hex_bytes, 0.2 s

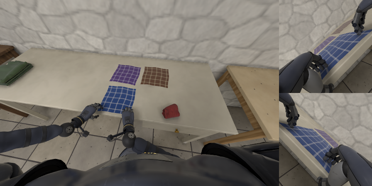R -96 646 252, -7 89 45, -15 -45 88, 49, tips 15 15 124, 21 79 125, 4 79 125, -13 79 122, -28 82 109. L -297 647 281, 20 89 41, -39 45 -80, 47, tips 15 -16 124, 21 -78 125, 4 -78 125, -13 -79 122, -28 -81 110. Base. Head -5 55. Camera 1454, 0 82 57, 100 0 0

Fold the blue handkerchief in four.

7E481881587F81980C6777FF7DF80080082A80080082C80080082080080C8188017F17E581779180580067F7FF8208008007D48008007D28018007D48007FF7DC7F4800800800800800
